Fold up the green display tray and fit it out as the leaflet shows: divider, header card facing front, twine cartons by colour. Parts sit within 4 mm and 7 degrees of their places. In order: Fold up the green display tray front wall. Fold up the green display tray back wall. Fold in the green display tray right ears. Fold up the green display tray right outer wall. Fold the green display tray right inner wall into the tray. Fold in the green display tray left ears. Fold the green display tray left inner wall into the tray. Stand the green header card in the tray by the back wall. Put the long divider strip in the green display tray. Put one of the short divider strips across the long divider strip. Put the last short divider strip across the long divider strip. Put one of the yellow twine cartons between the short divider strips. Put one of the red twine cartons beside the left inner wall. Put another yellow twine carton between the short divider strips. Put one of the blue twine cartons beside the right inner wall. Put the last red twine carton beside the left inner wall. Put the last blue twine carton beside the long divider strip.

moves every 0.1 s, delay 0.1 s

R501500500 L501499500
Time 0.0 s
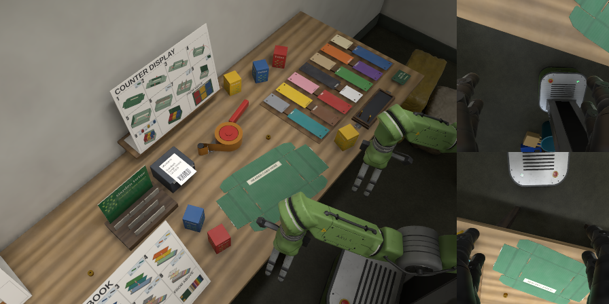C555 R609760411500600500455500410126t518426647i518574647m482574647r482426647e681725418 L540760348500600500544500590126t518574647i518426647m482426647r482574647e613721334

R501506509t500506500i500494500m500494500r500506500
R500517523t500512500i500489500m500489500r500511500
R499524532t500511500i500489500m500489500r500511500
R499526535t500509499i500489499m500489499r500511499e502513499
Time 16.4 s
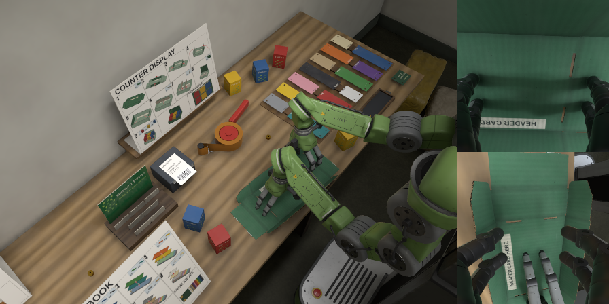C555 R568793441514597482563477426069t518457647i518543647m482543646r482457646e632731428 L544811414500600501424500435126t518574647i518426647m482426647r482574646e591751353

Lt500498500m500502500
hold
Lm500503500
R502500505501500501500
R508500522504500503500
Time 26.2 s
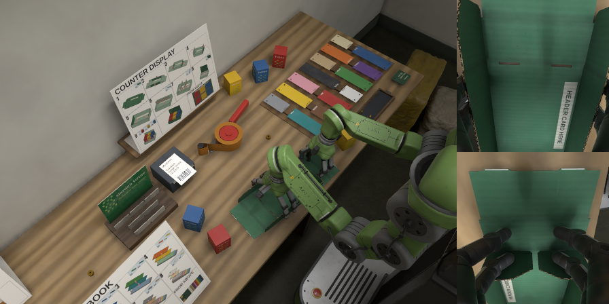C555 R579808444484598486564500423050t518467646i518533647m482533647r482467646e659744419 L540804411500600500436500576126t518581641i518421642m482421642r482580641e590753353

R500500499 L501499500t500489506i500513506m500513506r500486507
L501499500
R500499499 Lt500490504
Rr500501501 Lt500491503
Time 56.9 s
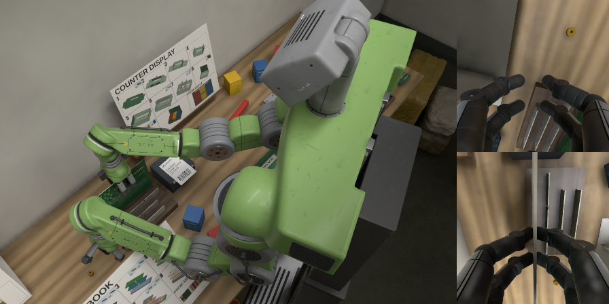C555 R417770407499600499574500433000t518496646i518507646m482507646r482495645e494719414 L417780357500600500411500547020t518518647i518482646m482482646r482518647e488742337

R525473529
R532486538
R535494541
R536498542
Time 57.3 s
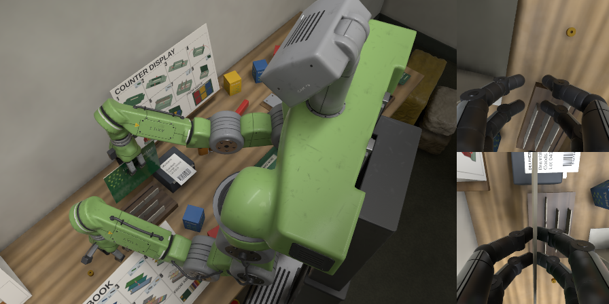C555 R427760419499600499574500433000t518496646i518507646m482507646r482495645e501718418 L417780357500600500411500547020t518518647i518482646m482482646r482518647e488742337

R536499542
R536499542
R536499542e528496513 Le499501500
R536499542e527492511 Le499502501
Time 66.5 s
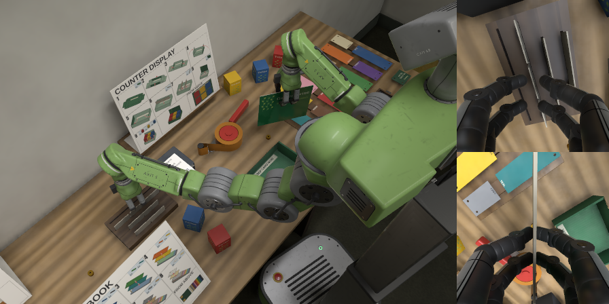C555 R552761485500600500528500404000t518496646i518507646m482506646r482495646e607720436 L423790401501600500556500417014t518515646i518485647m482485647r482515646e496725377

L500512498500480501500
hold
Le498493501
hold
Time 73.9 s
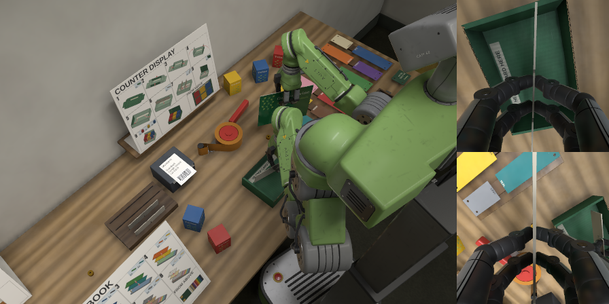C555 R552760485500600500528500404000t518496646i518507645m482506646r482495646e607719436 L545791437499600502553502415000t518507646i518495646m482495646r482507646e551732359

L501524499500494500500
L501523499501488500500
L500518499501482500500
L500511499501480500500
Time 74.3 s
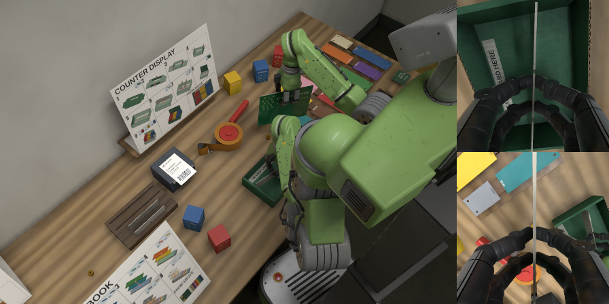C555 R552760485500600500528500404000t518496646i518507645m482506646r482495646e607719436 L545801437499600502566502425000t518507646i518495646m482495646r482507646e551735359

L500507499500486500500
L501505499
L501502500
L501501499t501484491i499522487m499522488r499477487
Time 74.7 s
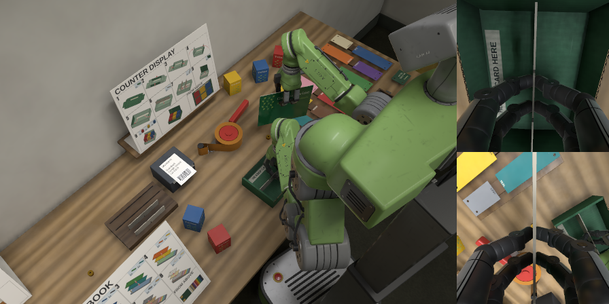C555 R552760485500600500528500404000t518496646i518507645m482506646r482495646e607719436 L545804437499600501575502433000t518507646i518495646m482495646r482507646e551735359

Lt500494498i500508497m500508497r500492497
Lt500501500i500499500m500499500r500501500
Lt500501500i500499500m500499500r500501500
Lt500502500i500499500m500499500r500502500
Lt500502500i500498500m500498500r500502500
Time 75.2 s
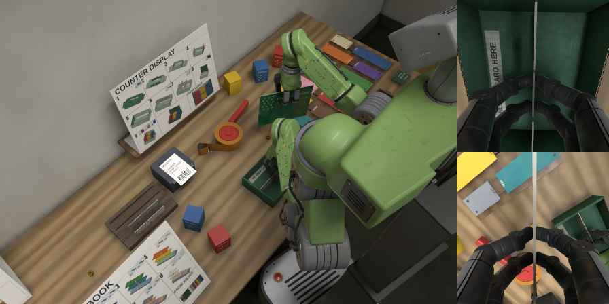C555 R552760485500600500528500404000t518496646i518507645m482506646r482495646e607719436 L545804437499600501574502433000t518509646i518493646m482493646r482509646e551735359

Lt500506500i500493500m500494500r500505500
Lt500506500i500492500m500493500r500506500
Lt500504500i500494500r500504500
hold
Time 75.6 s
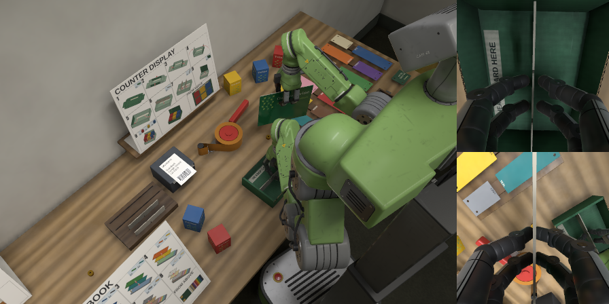C555 R552760485500600500528500404000t518496646i518507645m482506646r482495646e607719436 L545804437499600501574502433012t518514646i518487646m482488646r482514646e551735359

hold
hold
L500487500
L499473500
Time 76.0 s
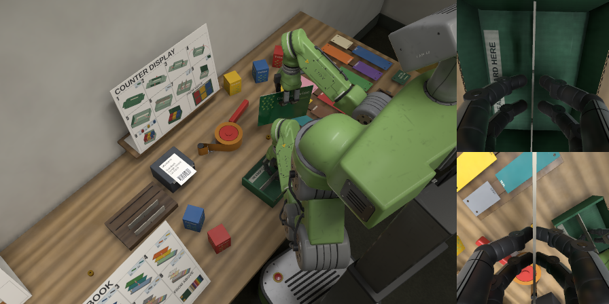C555 R552760485500600500528500404000t518496646i518507645m482506646r482495646e607719436 L545804436499600501574502433014t518515646i518485646m482486646r482514646e551735359

L493462499
L484461497
L468474496
L454491494
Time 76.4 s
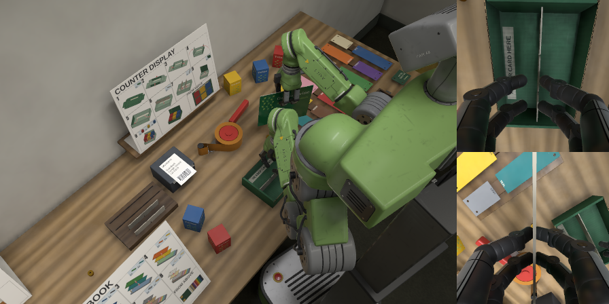C555 R552760485500600500528500404000t518496646i518507645m482506646r482495646e607719436 L540789436499600502574502433014t518515646i518485646m482485646r482514646e551731358

L447500493
L445501493
L445501493
L446502492
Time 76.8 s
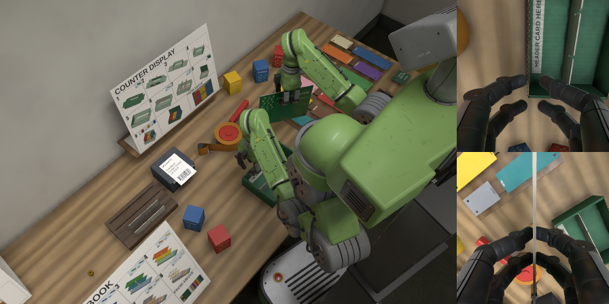C555 R552760485500600500528500404000t518496646i518507645m482506646r482495646e607719436 L518788434500600502574501433014t518515646i518485646m482485646r482514646e550731361

L447502491
L447501490499500501500
L447499488
L448496485
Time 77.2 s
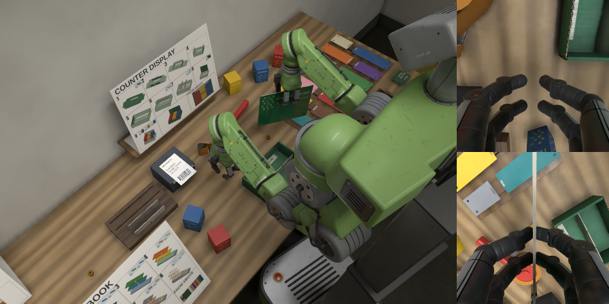C555 R552760485500600500528500404000t518496646i518507645m482506646r482495646e607720436 L495789430500600501574501433014t518515646i518485646m482485646r482514646e544732368

L449495481500501501500
L451496477
L452498474
L453498473
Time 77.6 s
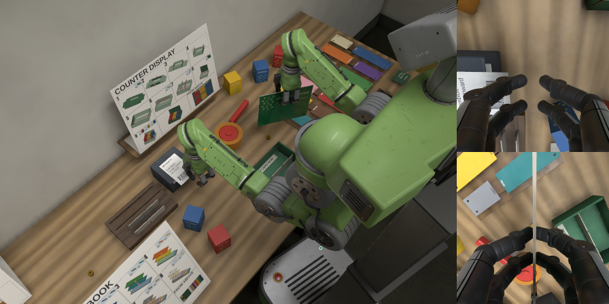C555 R552760485500600500528500404000t518496646i518507645m482506646r482495646e607720436 L474788421500600501574500433014t518515646i518485646m482485646r482514646e535731372

L453499473499500500500
L453500473
L453500473
L453499472
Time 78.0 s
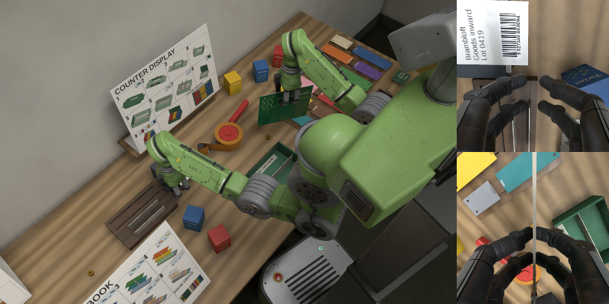C555 R552760485500600500528500404000t518496646i518507645m482506646r482495646e607720436 L454788410501600500574499433014t518515646i518485646m482485646r482514646e523729374

L453499472
L455501473
L462511477
L471520482
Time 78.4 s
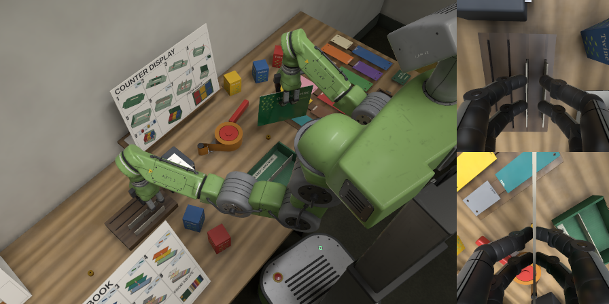C555 R552760485500600500528500404000t518496646i518507645m482506646r482495646e608720436 L434789399501600500574499433014t518515646i518485646m482485646r482514646e509726374

L484516490
hold
R502499500
L502498500
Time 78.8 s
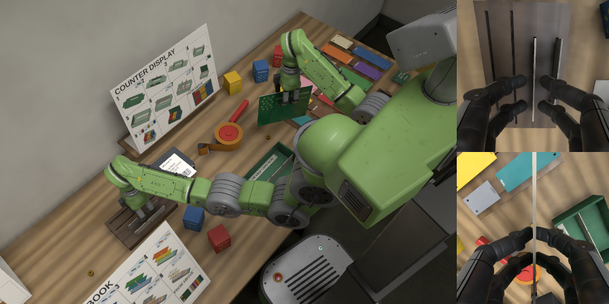C555 R552760485500600500528500404000t518496646i518507645m482506646r482495646e608720436 L428794395501600500574499433014t518515646i518485646m482485646r482514646e502726373

hold
hold
L501502500
L502506501500500501500
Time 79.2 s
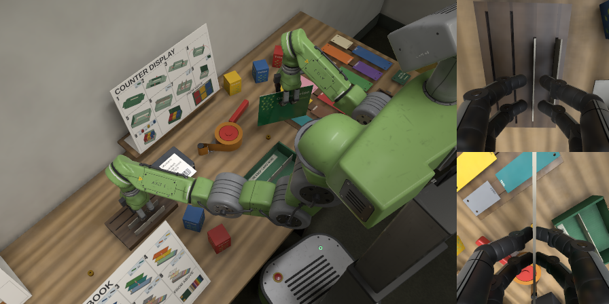C555 R552760485500600500528500404000t518496646i518507645m482506646r482495646e607719436 L428794395500600500574500433014t518515646i518485646m482485646r482514646e502726373

L502514501
L502519500
L502513499
L502504499t500498500i500503500m500502500r500498500
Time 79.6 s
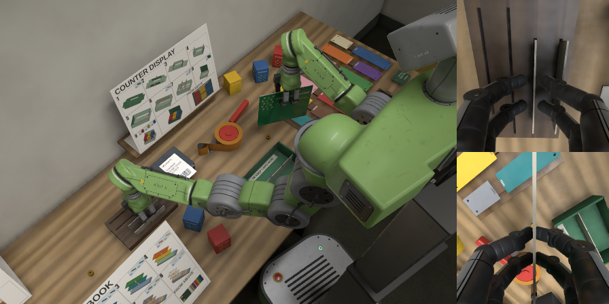C555 R552760485500600500528500404000t518496646i518507645m482506646r482495646e607719436 L429801395500600500574500433014t518515646i518485646m482485646r482514646e502728373

Lt500496500i500505500m500504500r500496500
Lm500504500
Lt500496500i500505500m500505500r500497500
Lt500496500i500505500m500505500r500497500
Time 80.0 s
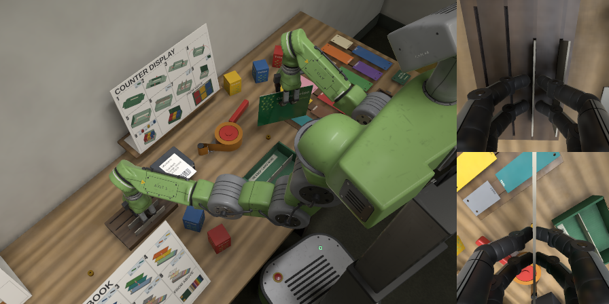C555 R552760485500600500528500404000t518496646i518507645m482506646r482495646e607719436 L429801395500600500574500433005t518511646i518490647m482489646r482510646e503728373

Lt500496500i500505500m500505500r500497500
Lt500496501i500505500m500505500r500497501
Lt500501500i500501500r500496501
Lt500496498i500508497m500507497r500494498
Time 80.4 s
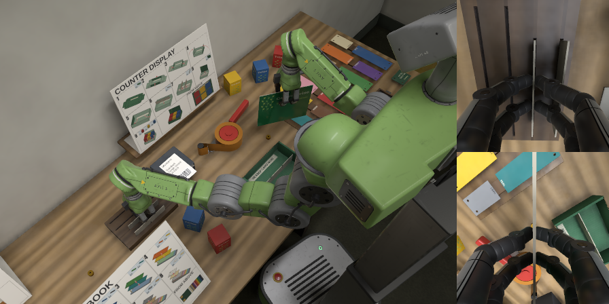C555 R552760485500600500528500404000t518496646i518507645m482506646r482495646e607719436 L429801395500600500574500433000t518508647i518493647m482493647r482509647e503728373

Lt500487493i500519489m500518490r500482490
Lt500479488i500529481m500528481r500472481
Lt500479487i500530480m500530480r500471480
R503499503 L501496500t500480488i500529481m500529481r500472481
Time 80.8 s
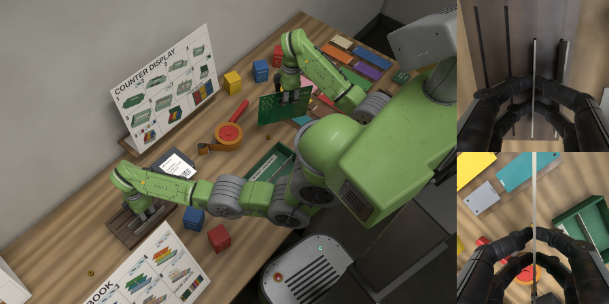C555 R552760485500600500528500404000t518496646i518507645m482506646r482495646e607719436 L429801395500600500574500433000t518507646i518495646m482495646r482507646e503728373

R511496518 L502486500m500528482r500472483
R520493534 L502473500
R525491542 L504460501
R524491541 L509454504499500498500
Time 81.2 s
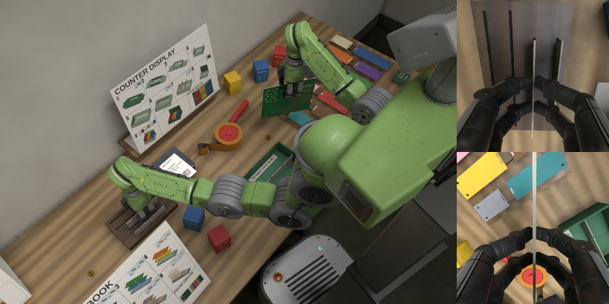C555 R557759494500600500528500404000t518496646i518507645m482506646r482495646e608718439 L429794395499600500574501433000t518506645i518495646m482495646r482507645e503727373

R516494526 L524465510498500495500
L538480516497502492500
L547493519497510491500
L549498521498519491500
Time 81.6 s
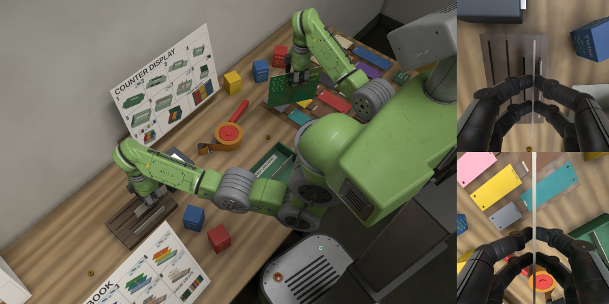C555 R562757504500600499528499404000t518496646i518507645m482506646r482495646e608715445 L440781401506600497572494431000t518506645i518495646m482495646r482507645e508722374

R501499499501500500500 L550501521499523493500
R501499500 L551501521500523496500
L552500520501523497500
L552500520501524498500
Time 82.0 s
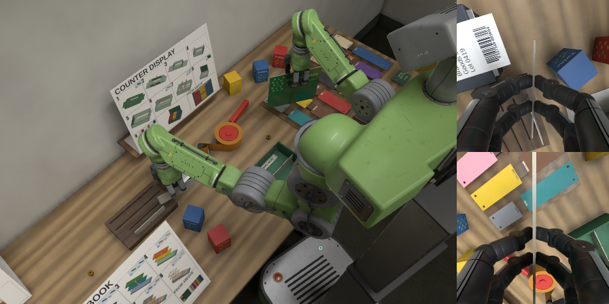C555 R561757503500600500528500404000t518496646i518507645m482506646r482495646e608715445 L460781409511599493546489412000t518506645i518495646m482495646r482507645e519723376

L552500519501524498500
L552500518501524498500
L552500518501524497500
Rm500471483 L552501518501524497500
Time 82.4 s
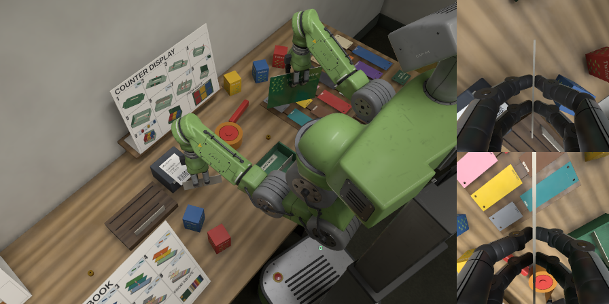C555 R562757503500600500528500404000t518496646i518507645m482506646r482495646e608715445 L482781417509599491513490401000t518506645i518495646m482495646r482507645e533725373

L551500518501523498500
L551500518501523498500
L552500518500524498500
L552500518500524498500
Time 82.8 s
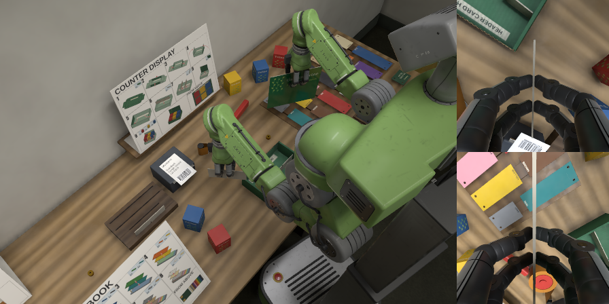C555 R562757504500600500528500404000t518496646i518507645m482506646r482495646e608715445 L505781426507599488475490404000t518506645i518495646m482495646r482507645e544725369

L552500518501524498500
L552500518501524498500
L552500517502524499500
L552500517504522500500
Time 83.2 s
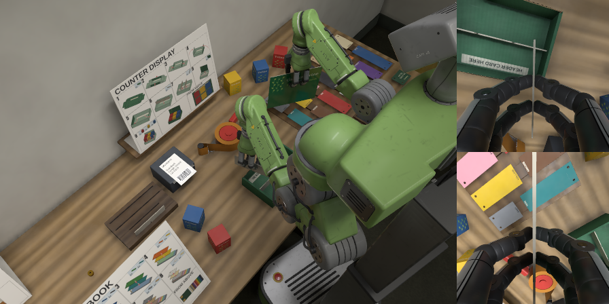C555 R562757504500600500528500404000t518496646i518507645m482506646r482495646e608715445 L524781433504599487447491416000t518506645i518495646m482495646r482507645e547725369

L552500517506514501500
L550501516508506501500
L543512513508502500500
L533522509507501500500t500481489r500472482
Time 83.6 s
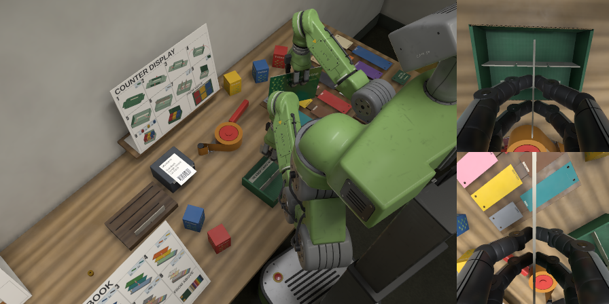C555 R562757504500600500528500404000t518496646i518507645m482506646r482495646e608715445 L544781441499600496433497426000t518506645i518495646m482495646r482507645e550726367

L518517505
hold
L501501500
hold
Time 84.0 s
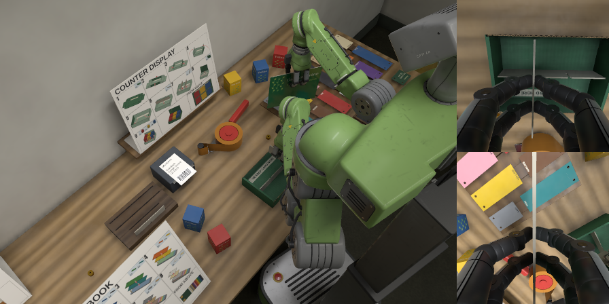C555 R562757504500600500528500404000t518496646i518507645m482506646r482495646e608715445 L550787443499600500433500426000t518506645i518495646m482495646r482507645e551730366

L501501499
L501505498500500499500
L500509498
L500511499
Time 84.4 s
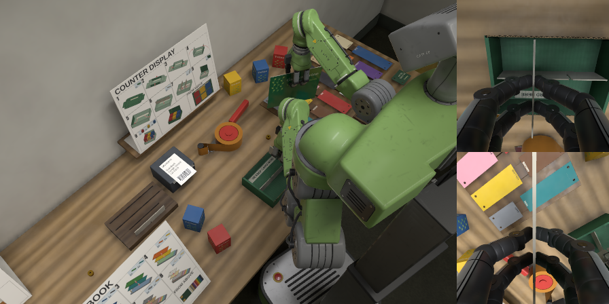C555 R562757504500600500528500404000t518496646i518507645m482506646r482495646e608715445 L551789443500600500433500426000t518506645i518495646m482495646r482507645e551730366

L500512499
L500512499
L500512499
L501516499
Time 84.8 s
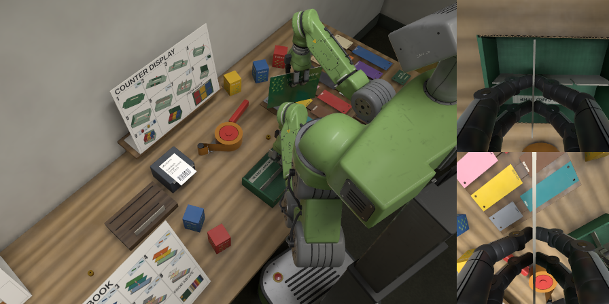C555 R562757504500600500528500404000t518496646i518507645m482506646r482495646e608715445 L550794443500600500433500426000t518506645i518495646m482495646r482507645e551732365

L501520499
L501519499
L501515499
L501511498
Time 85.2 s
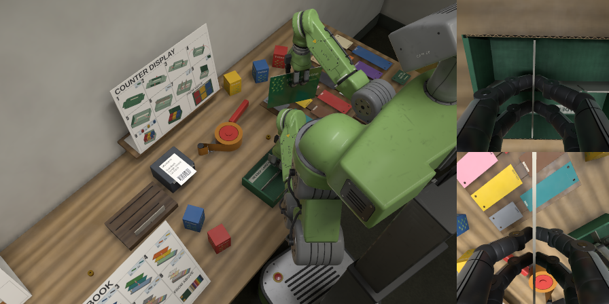C555 R562757504500600500528500404000t518496646i518507645m482506646r482495646e608715445 L551802443500600500433500426000t518506645i518495646m482495646r482507645e551734366

L501507499t500485492i500523487m500522488r500478487
L500504499t500495498i500508497m500508497r500492497
Lt500501500i500499500m500499500r500501500
Lt500501500r500501500
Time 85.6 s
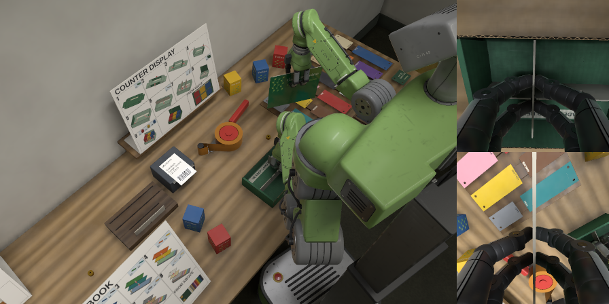C555 R562757503500600500528500404000t518496646i518507645m482506646r482495646e608715445 L551804443500600500433500426000t518507646i518494646m482494646r482507646e551735366

L500502499t500502500i500498500m500498500r500501500
Lt500502500i500498500m500498500r500502500
Lt500505500i500494500m500494500r500505500
Lt500506500i500493500m500493500r500506500
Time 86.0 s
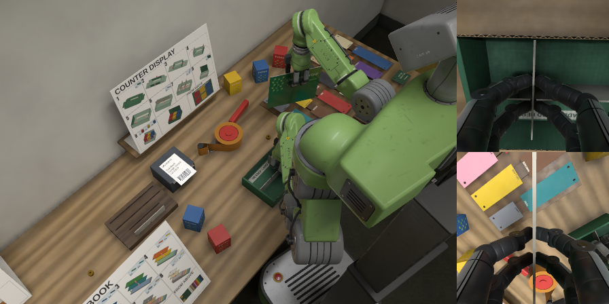C555 R562757504500600500528500404000t518496646i518507645m482506646r482495646e608715445 L551805443501600500433500426004t518511646i518491646m482491646r482510646e551736366

Lt500504500
Li500497500
L500497499
L500487499
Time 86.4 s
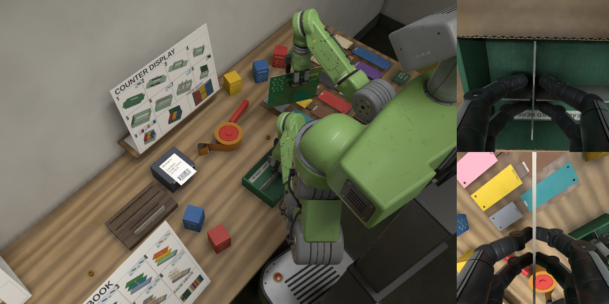C555 R562757504500600500528500404000t518496646i518507645m482506646r482495646e608715445 L551804442500600500433500426013t518515646i518485646m482485646r482515646e551736365

L499475499500498500500
L492464498500487500500t500500501
L482461497500477500500
L466475495500471500500
